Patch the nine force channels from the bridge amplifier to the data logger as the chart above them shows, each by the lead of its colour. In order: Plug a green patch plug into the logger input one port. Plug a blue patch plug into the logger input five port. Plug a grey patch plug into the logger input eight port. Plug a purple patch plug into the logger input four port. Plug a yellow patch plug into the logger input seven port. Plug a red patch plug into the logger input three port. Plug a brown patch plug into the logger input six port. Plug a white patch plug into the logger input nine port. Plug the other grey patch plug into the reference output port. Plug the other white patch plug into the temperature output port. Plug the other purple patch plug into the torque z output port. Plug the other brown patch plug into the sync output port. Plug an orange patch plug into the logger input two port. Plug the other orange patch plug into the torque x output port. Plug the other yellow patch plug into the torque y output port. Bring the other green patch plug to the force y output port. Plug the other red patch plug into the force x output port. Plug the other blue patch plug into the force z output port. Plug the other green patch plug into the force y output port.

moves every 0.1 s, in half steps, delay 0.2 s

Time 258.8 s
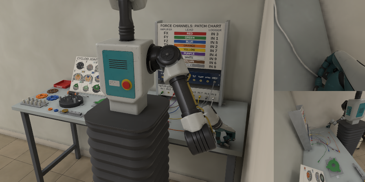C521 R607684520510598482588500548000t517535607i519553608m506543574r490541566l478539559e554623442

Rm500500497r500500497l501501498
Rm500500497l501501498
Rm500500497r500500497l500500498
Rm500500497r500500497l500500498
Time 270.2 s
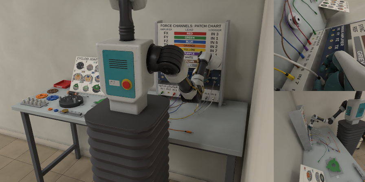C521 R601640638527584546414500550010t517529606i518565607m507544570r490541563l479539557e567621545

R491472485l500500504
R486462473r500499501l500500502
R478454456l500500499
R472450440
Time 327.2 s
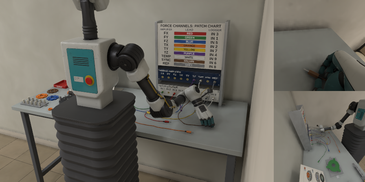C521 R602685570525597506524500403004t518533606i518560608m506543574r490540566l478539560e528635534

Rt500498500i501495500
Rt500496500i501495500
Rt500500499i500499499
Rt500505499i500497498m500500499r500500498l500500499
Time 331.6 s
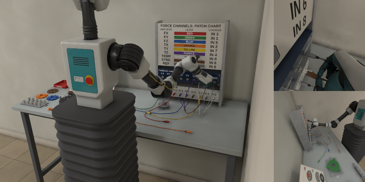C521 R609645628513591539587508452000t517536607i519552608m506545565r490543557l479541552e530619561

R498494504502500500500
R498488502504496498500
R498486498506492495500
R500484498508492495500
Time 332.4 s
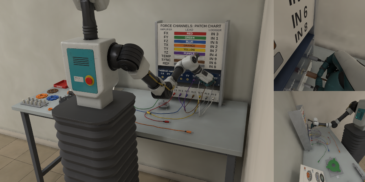C521 R610642629514589544590508457000t517536607i519552609m506545565r490543557l479541552e530621559

Rt501508496r500500499l500501499
R499496506i502492495m500500498
R499496506t501509495i502491494
Rr500501499
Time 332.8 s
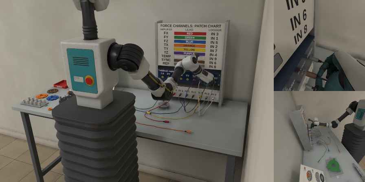C521 R610641629514587547591508459000t517537607i519553609m506545564r490543557l478542552e531622558

hold
hold
R499494508
R499494512
R500494518
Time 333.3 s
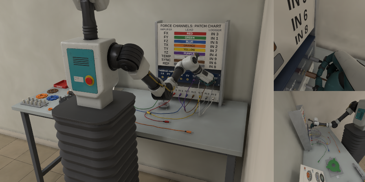C521 R610641630514587547591507459000t517536607i520553609m506545563r490543556l478542551e531621558

R500494522
R502496526
R503496528
hold
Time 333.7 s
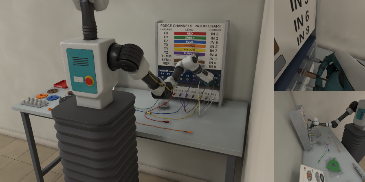C521 R611641630514587546591507459000t517536607i520553609m506545563r490543556l478542551e531620559

R502496522
hold
hold
R499496510
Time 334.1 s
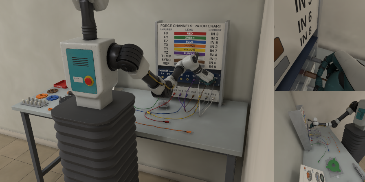C521 R611641631514588546591507459000t517536607i520553608m506545563r490543556l478542551e531619561

R496496502
R496498496
R493498495
R493498495
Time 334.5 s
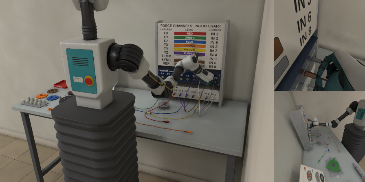C521 R611641631514587547591507459000t517536607i520553608m506545563r490543556l478542551e531620560

hold
hold
R496498500
R498498502t501506497i500494496m500500502r500499502l500499501
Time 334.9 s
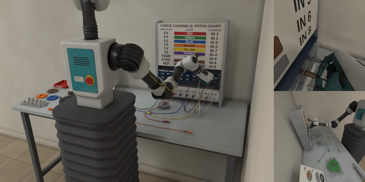C521 R611641631514587547591508460000t517536607i520553609m506545563r490543556l478542551e531621559

R498496504t500498500i498503498m500499507r500499503l500499503
Rt500493501i498510499m500499507r500498508l501498506
Rt500492501i498512499m500500506r500498507
Rl500499503
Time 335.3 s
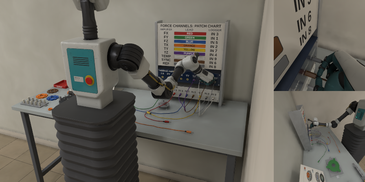C521 R611641631514587547591508459000t517536607i520553608m506544566r490542558l478541552e531620559

R498496498t500498499i499503500m500500504r500500502l500500502
Ri499502501r500500502l500500502
R497494494
R495484490
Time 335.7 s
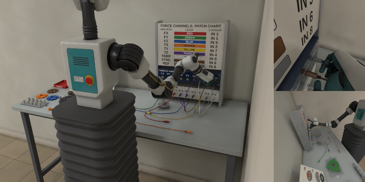C521 R611641632514587547591507459010t517529607i518564607m506544573r490541565l478539558e531620560

R490472483l500500501
R484458473
R472450458i500499500
R460448439
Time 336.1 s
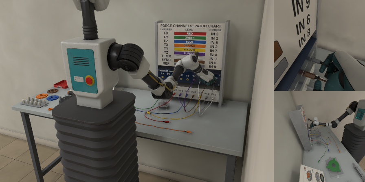C521 R610638629514587547591508459010t517529606i517565608m506544574r490540566l478539559e531622558

R449458422
R440476411498498500500
R437494405496496500500
R437512401494494499500
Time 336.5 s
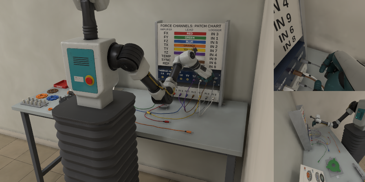C521 R603630617514587547591507459010t517529606i517564608m506544574r490540566l478539560e530629548

R437524403489488495500
R439534407485482491500
R444538415481476490500
R451538426477472488500
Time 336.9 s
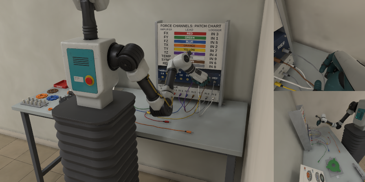C521 R591633598514589544593503464010t517529606i517564608m506544574r490540566l478539560e525638528

R460534437475470488500
R467530449475470488500
R472528456477468488500
R474526462477468488500
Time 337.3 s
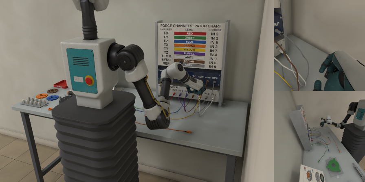C521 R583640585514593534598493480010t517529606i517564608m506544574r490540566l478539560e521641514

R477524466479468490500
R479522470479468492500
R479522472479466492500
R482520474477466492500
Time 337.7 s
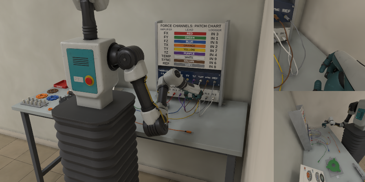C521 R578646576515596522599484503010t517529606i517564608m506544574r490540566l478539560e518641500

R482520476479466492500
R484520477479466494500
R484520479482466496500
R484520481482464496500
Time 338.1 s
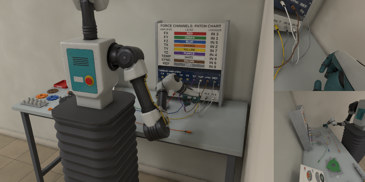C521 R575650570517598512594480528010t517529606i517564608m506544574r490540566l478539560e518638487

R484520481482464496500
R484520481482464498500
R484520481484464497500
R486522481484464499500
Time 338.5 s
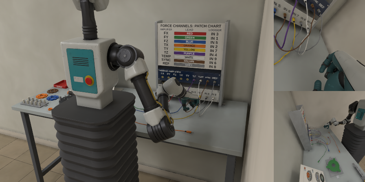C521 R572655565519598503584483552010t517529606i517564608m506544574r490540566l478539560e523631476

R486526481484464499500
R484528481484462501500
R484532479484462503500
R482538478486462505500
